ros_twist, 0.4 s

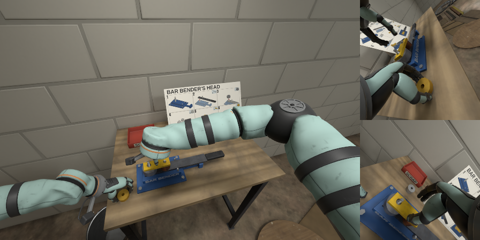R 487 91 123, 0 -1 -100, 97 25 0, 46, tips 13 10 105, 18 69 105, 4 69 105. L 395 209 19, 0 0 -100, -70 72 0, 36, tips 13 -13 105, 18 -62 106, 3 -62 105. Base. Camera 158 1 550, 79 -1 -61, -1 -100 0

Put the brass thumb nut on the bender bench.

right_twist: {linear: {x: 0.000, y: 0.000, z: -0.001}, angular: {x: 0.00, y: 0.00, z: 0.00}}
right_gripper: {position: 0.046}
right_thumb: {thumb_x: 0.000, thumb_y: 0.000, thumb_z: 0.000}
right_index: {index_x: 0.000, index_y: 0.000, index_z: 0.000}
right_middle: {middle_x: 0.000, middle_y: 0.000, middle_z: 0.000}
left_twist: {linear: {x: 0.000, y: 0.000, z: -0.001}, angular: {x: 0.00, y: 0.00, z: 0.00}}
left_gripper: {position: 0.044}
left_thumb: {thumb_x: -0.001, thumb_y: 0.020, thumb_z: 0.002}
left_index: {index_x: 0.001, index_y: -0.019, index_z: 0.001}
left_middle: {middle_x: -0.001, middle_y: -0.016, middle_z: 0.001}
cmd_vel: {linear: {x: 0.000, y: 0.000}, angular: {z: 0.000}}
